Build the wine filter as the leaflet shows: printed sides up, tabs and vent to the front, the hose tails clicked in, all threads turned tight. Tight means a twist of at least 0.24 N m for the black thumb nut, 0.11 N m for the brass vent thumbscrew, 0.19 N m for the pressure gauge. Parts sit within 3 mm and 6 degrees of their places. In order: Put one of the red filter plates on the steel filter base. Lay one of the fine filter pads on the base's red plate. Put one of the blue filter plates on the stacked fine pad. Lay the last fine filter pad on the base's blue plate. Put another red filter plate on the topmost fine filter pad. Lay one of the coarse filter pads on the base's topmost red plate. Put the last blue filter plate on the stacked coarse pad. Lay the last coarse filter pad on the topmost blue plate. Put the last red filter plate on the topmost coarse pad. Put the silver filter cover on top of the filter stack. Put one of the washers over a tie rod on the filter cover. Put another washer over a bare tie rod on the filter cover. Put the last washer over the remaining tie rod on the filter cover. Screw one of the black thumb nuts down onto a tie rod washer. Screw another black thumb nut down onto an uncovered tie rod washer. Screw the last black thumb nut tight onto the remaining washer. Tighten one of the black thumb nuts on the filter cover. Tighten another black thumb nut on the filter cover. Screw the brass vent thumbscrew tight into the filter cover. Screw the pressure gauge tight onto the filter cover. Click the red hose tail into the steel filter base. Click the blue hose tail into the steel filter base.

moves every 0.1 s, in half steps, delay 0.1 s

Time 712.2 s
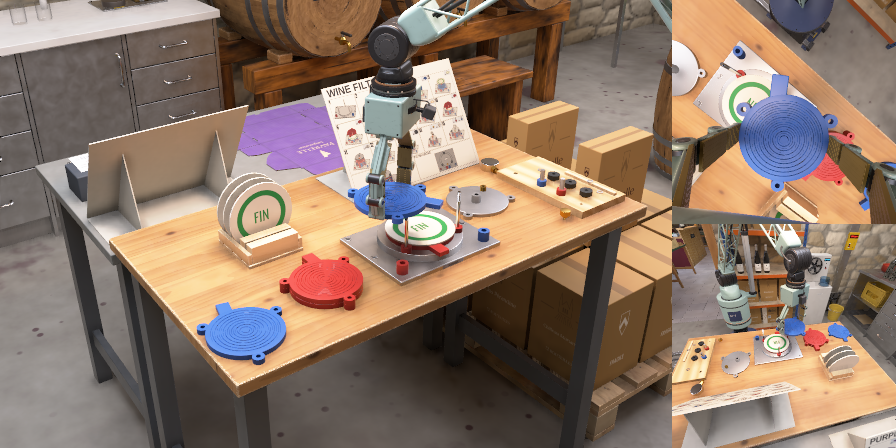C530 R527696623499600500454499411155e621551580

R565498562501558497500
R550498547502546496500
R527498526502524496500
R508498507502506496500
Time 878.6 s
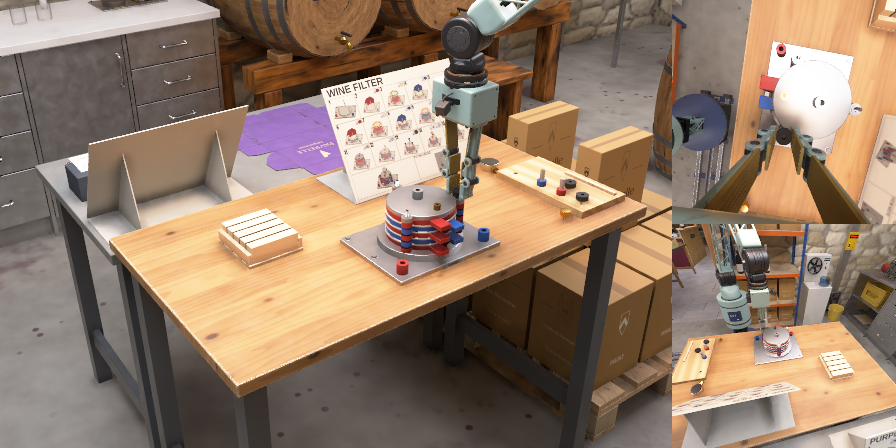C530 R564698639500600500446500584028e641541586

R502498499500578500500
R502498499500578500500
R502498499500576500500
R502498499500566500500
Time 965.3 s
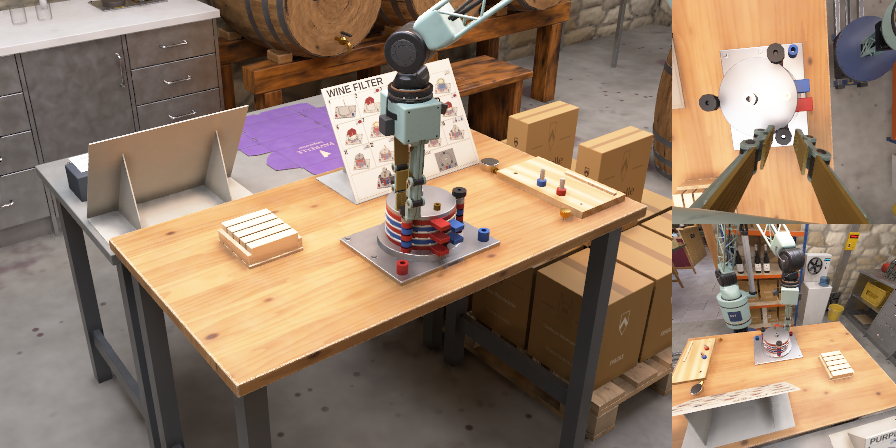C530 R534697618500600500544500410039e624548577

R500500500500422500500
R500500500500424500500
R500500500500424500500
R500500500500422500500
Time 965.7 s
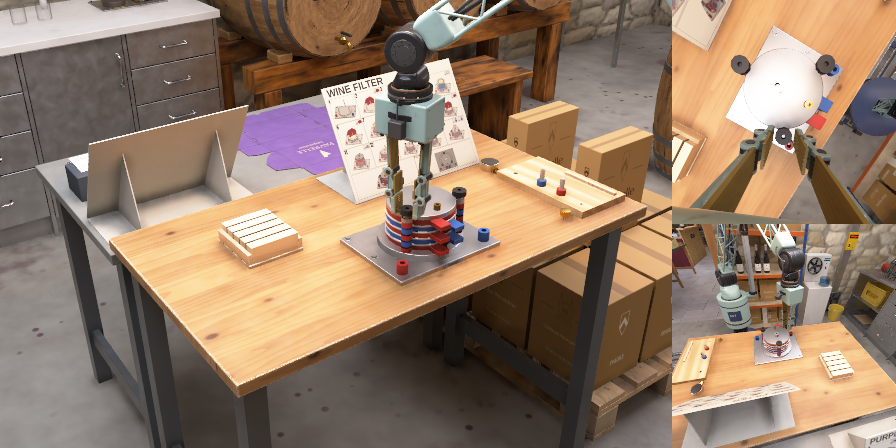C530 R534698618500600500591500458039e624548577

R500498500500422500500
R500500500500422500500
R500500500500422500500
R500500500500422500500
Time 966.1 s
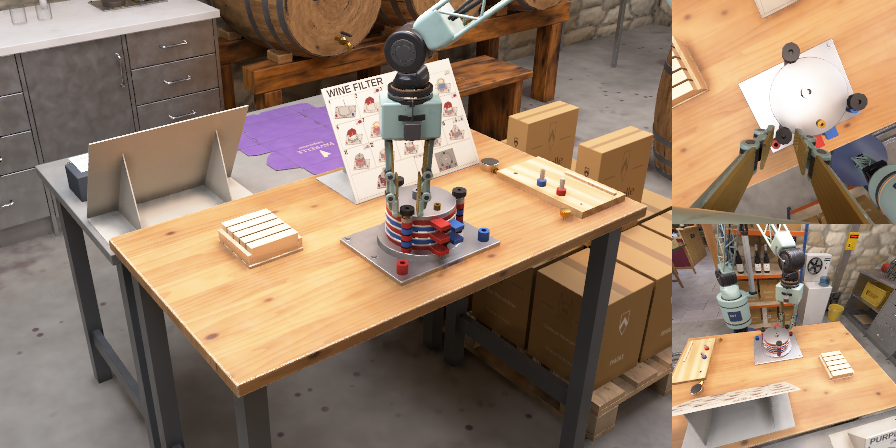C530 R534697618500600500599500510039e624548577

R500500500500422500500
R500500500500422500500
R500500500500426500500
R500500500500438500500
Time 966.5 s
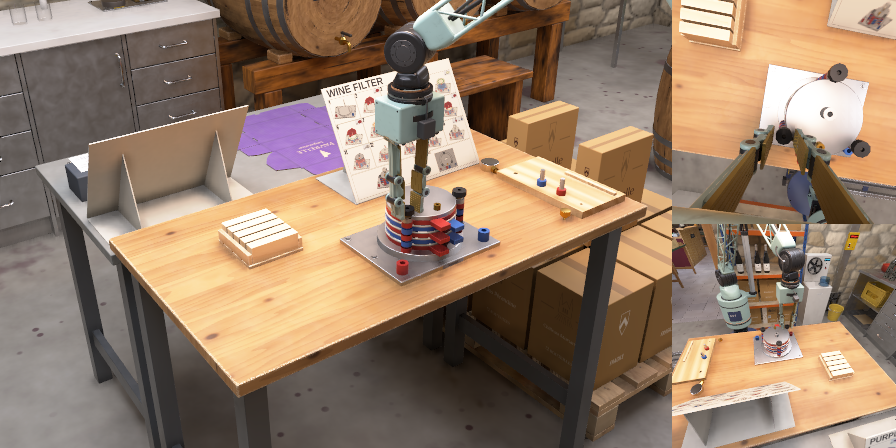C530 R534697618500600500571500570039e624548577

R500502500500456500500
R500502500500478500500
hold
R500500500
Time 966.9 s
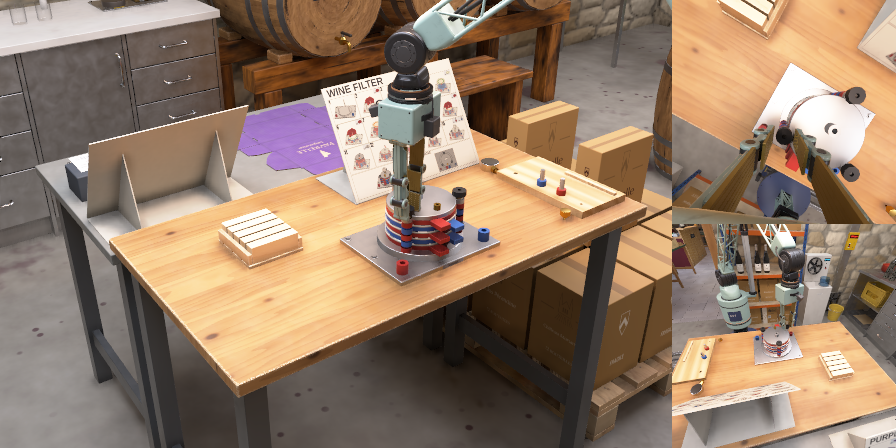C530 R534698618500600500554500584039e624548577

R500500500500500500481
hold
hold
hold
hold
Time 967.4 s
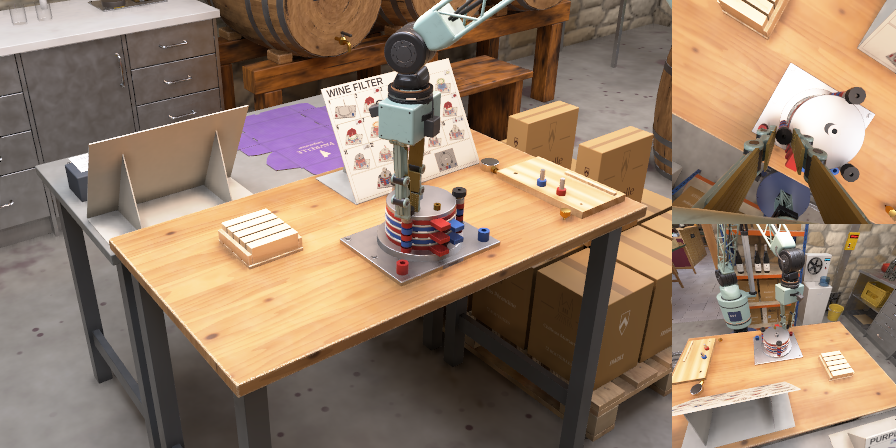C530 R534698618500600500554500584030e624548577

hold
R500500500500510500500
R500500500498542501500
R500500500500568500500
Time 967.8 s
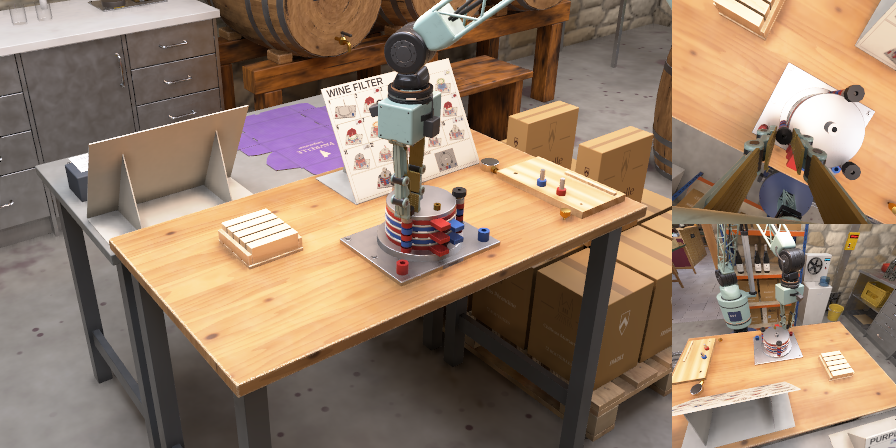C530 R534698618500600500566500575030e624548577

R500500500500578500500
R500500500500578500500
R500500500500578500500
R500500500500578500500
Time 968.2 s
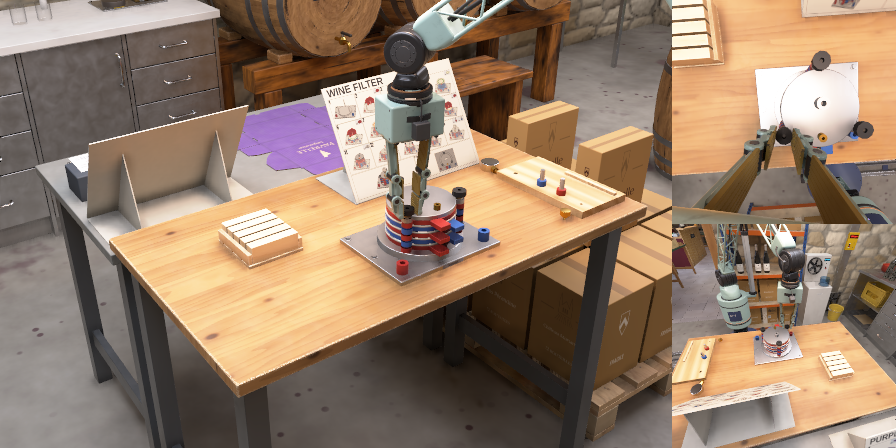C530 R534698618500600500595500531030e624548577

R500500500500578500500
R500500500500578500500
R500500500500578500500
R503500501500578500500
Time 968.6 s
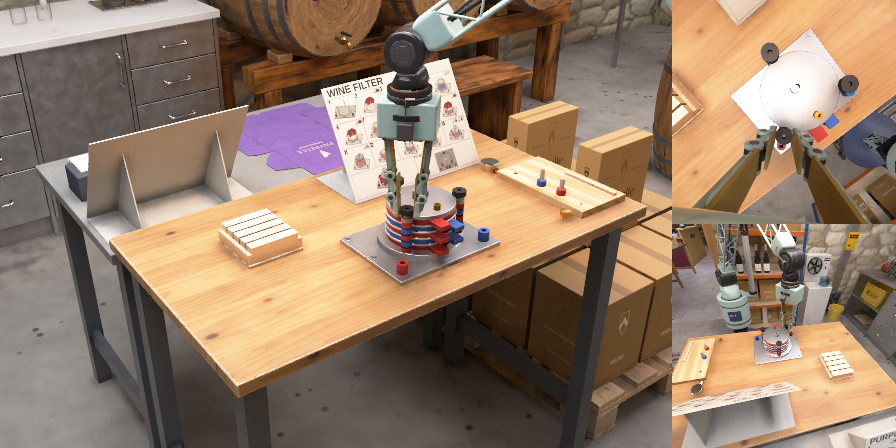C530 R533698618500600500596500471030e623548578

R503500501500578500500
R503500501500578500500
R502500499500578500500
R502500499500578500500
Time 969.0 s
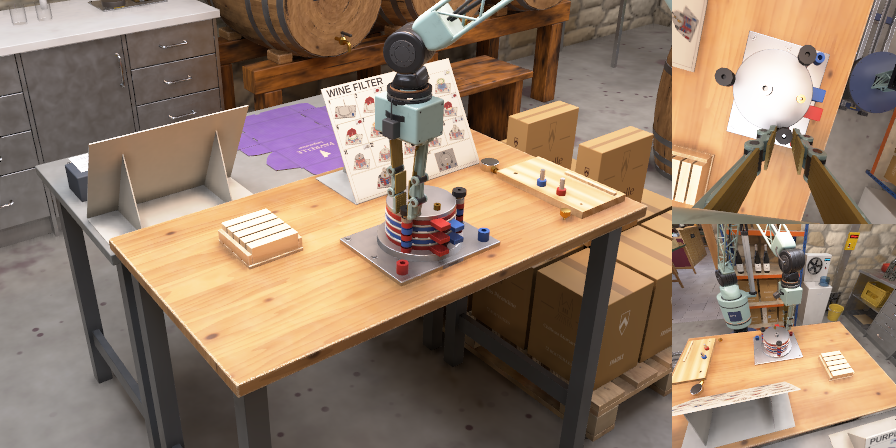C530 R533698618500600500562500421030e623548578

R503500501500578500500
R504500500500578500500
R503500498500578500500
R503500498502578499500
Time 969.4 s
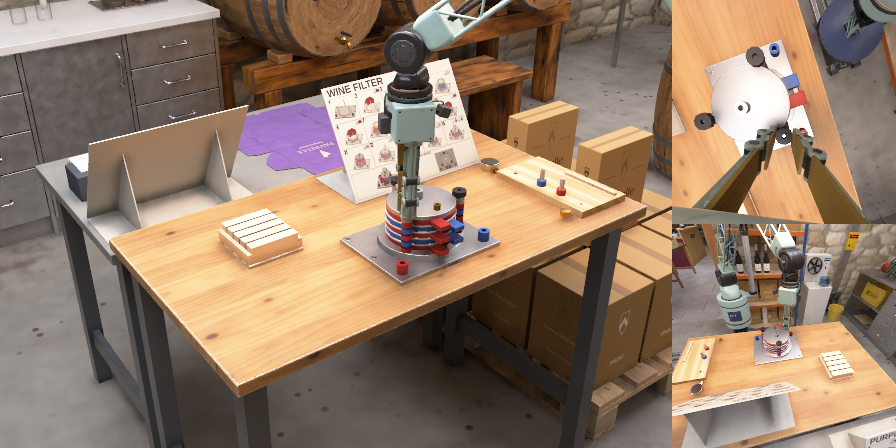C530 R533698618500600500505500400030e624548578

R503500498502578499500
R503498498500578500500
R503498498499578498500
R503498498499578498500
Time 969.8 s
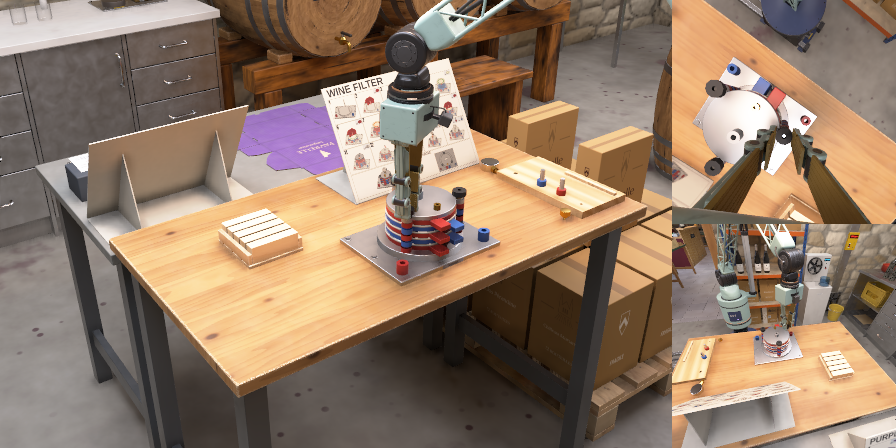C530 R533698618499600500447500415030e624548578

R503498498499578498500
R502498496500576500500
R502498496500578500500
R502498496499578498500
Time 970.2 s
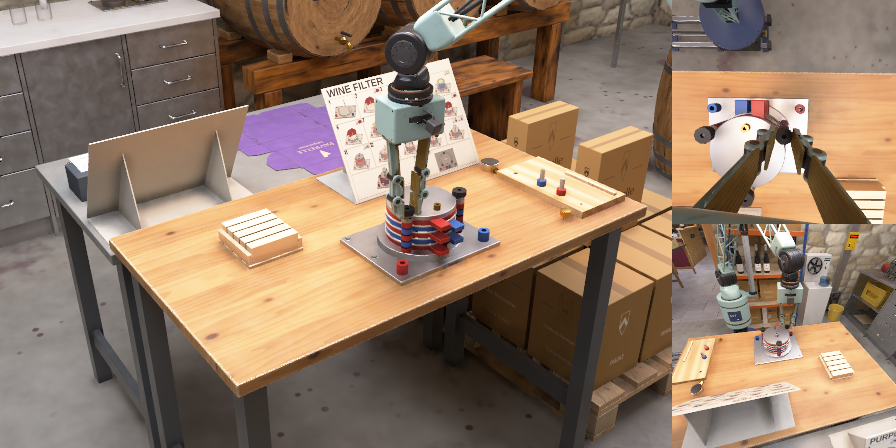C530 R533698618500600501408500461030e624548577

R502498496497578499500
R502498496497578499500
R501498497500578500500
R501498497500578500500
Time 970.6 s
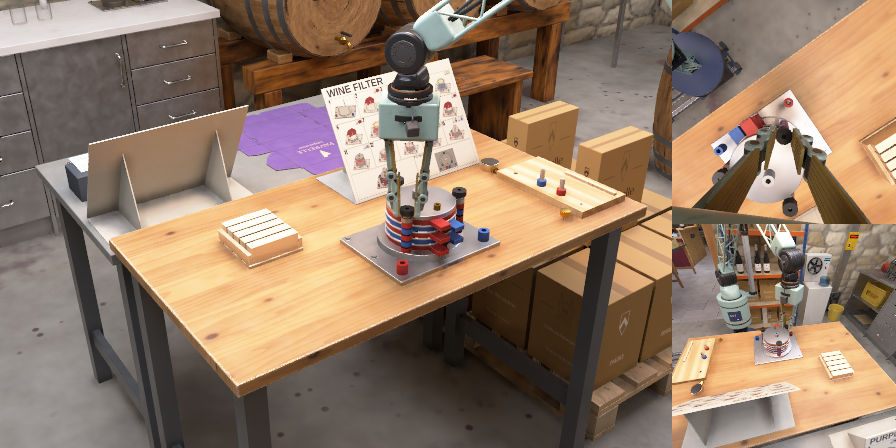C530 R534698618500600500402500521030e624548578

R501498497498578501500
R501498497498578501500
R501498497498578501500
R501498497500576500500
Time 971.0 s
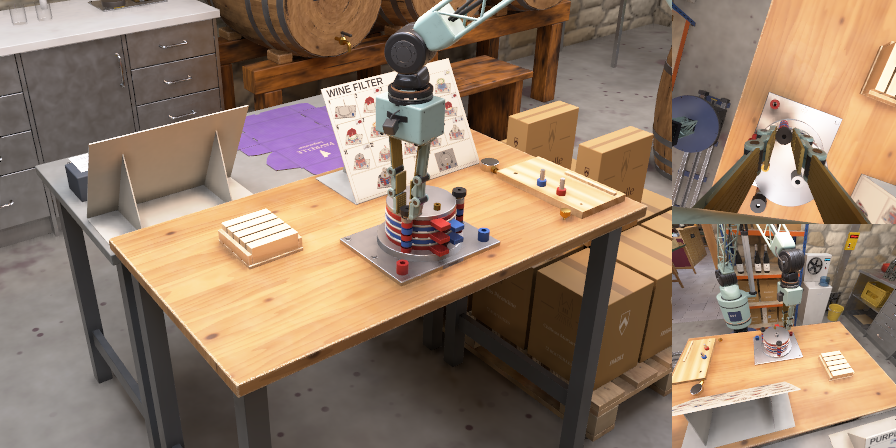C530 R534698618500600500432500574030e624548578

R501498497500578500500
R499498498500578500500
R499498498500578500500
R499498498500572500500
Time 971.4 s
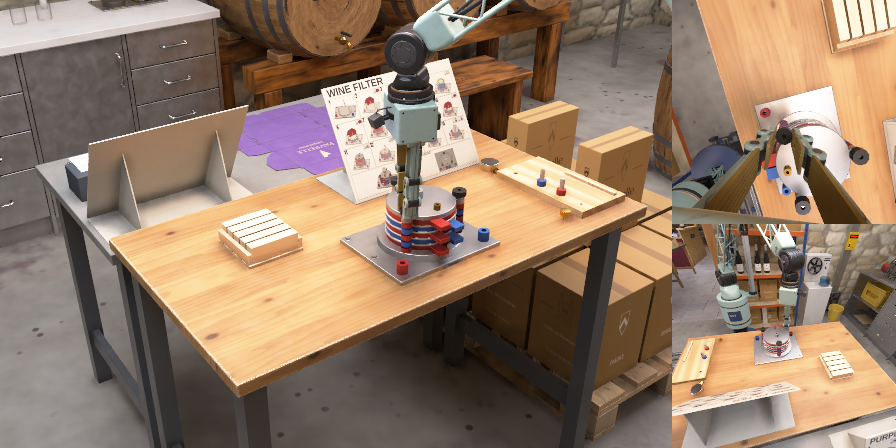C530 R534698618500600500487500599030e624548578

R499498498500560500500
R499498498500542500500
R499498498500518500500
hold
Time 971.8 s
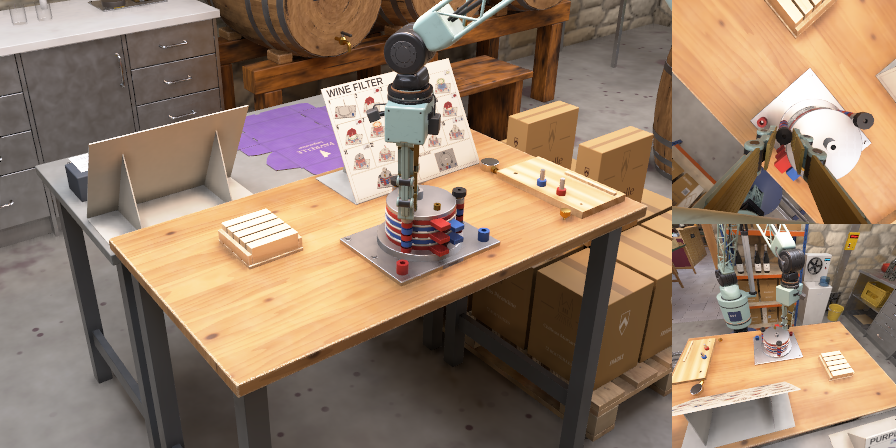C530 R534698618500600500526500596030e624548578

hold
R500498500500500500510
R500498500500500500509
hold
R499498498
hold
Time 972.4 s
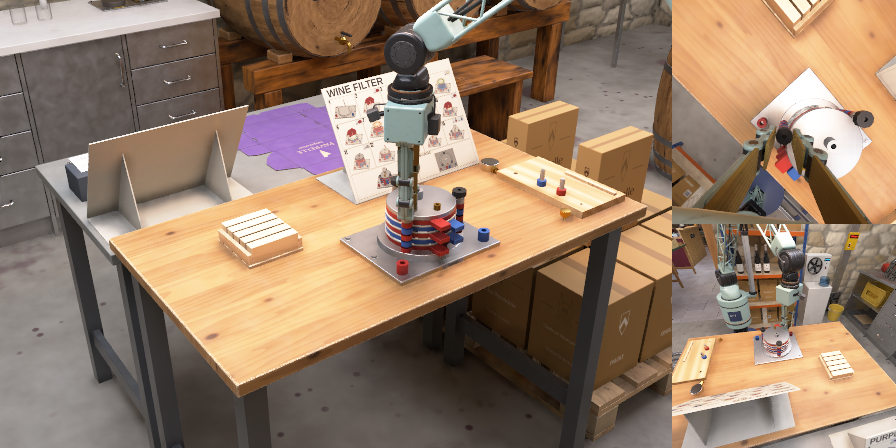C530 R534698618500600500527500596039e624548577

hold
R500500500500484500500
R500500500500452500500
R500500500500428500500
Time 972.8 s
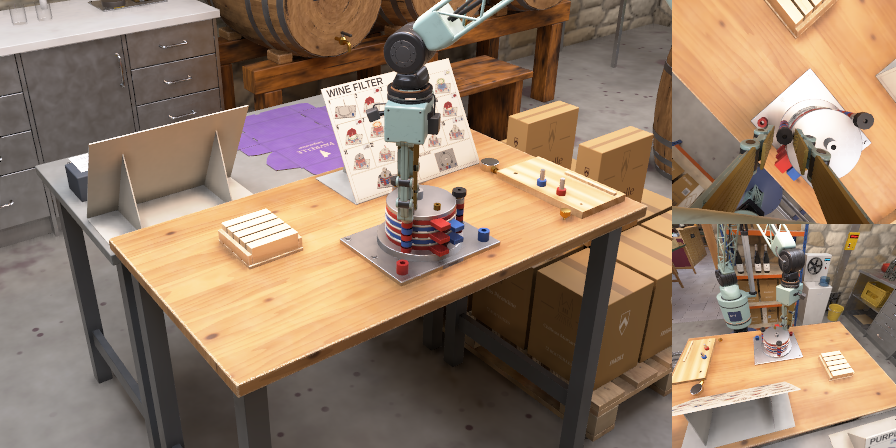C530 R534698618500600500522500598039e624548577

R500500500500422500500
R500500500500422500500
R500500500500422500500
R500500500500422500500
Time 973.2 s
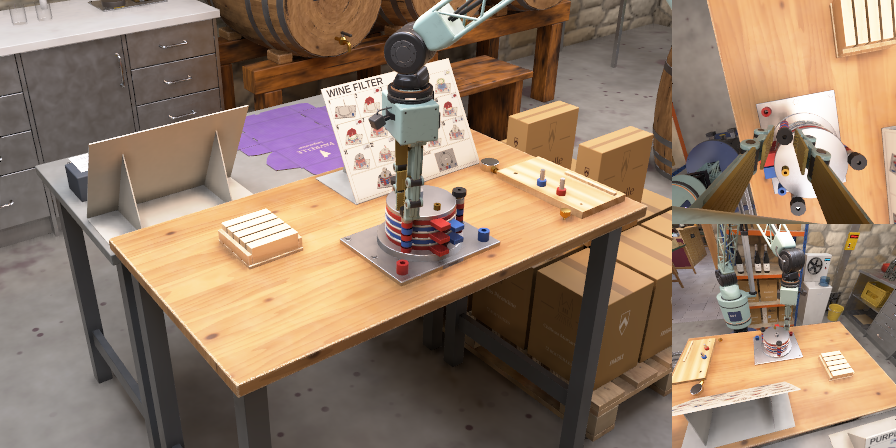C530 R534698618500600500465500594039e624548577

R501500502500420500500
R501500502500422500500
R500500500500422500500
R499500498500422500500
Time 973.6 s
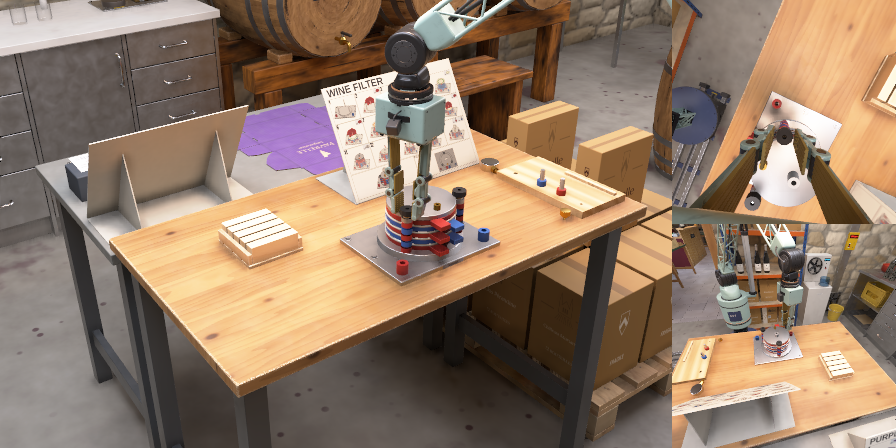C530 R534698618500600500417500556039e624548577

R500500500499422498500
R500500500499422498500
R500500500500422500500
R500500500500422500500
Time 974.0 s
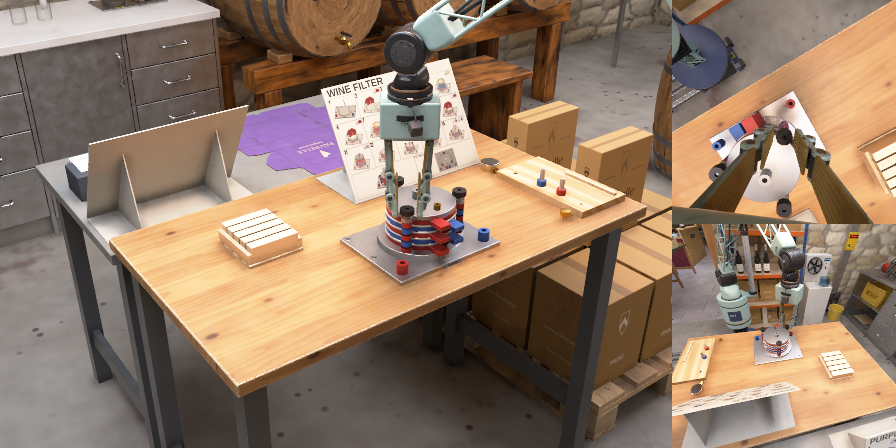C530 R534698618500600500400500498039e624548578

R500500500500422500500
R500500500500422500500
R500500500500422500500
R500500500500424500500
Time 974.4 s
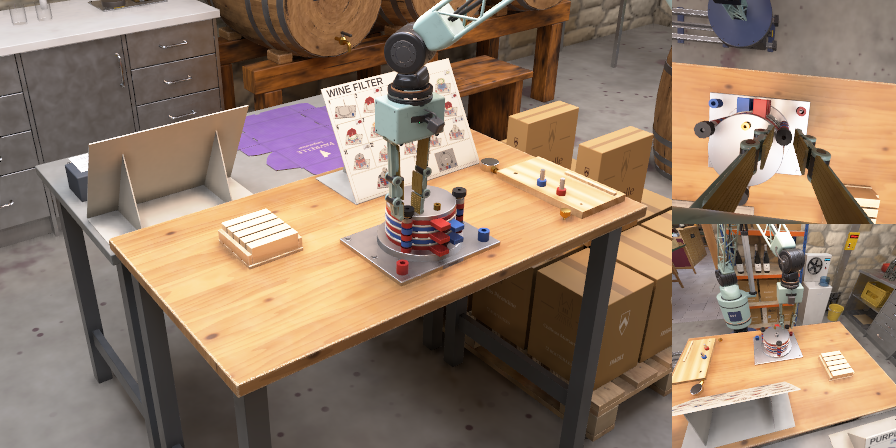C530 R534698618500600500420500440039e624548577

R500500500500422500500
R500498500500422500500
R500500500500422500500
R500500500500422500500
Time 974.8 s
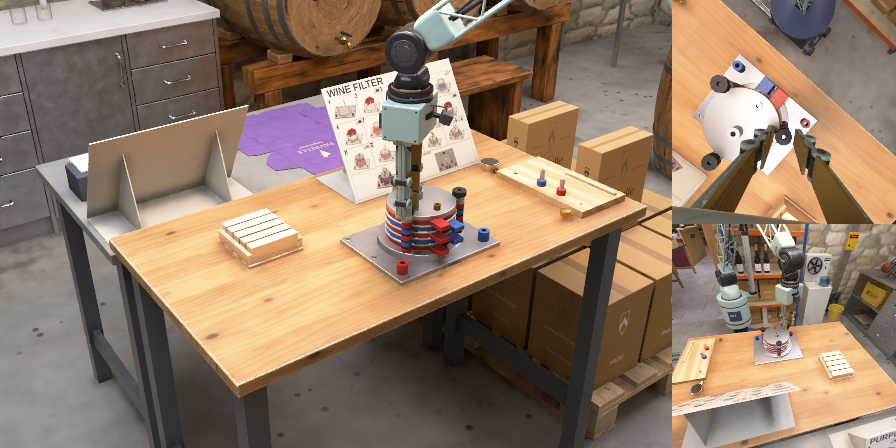C530 R534698618500600500468500405039e624548577

R500500500500422500500
R500500500500422500500
R500500500500422500500
R500500500500424500500
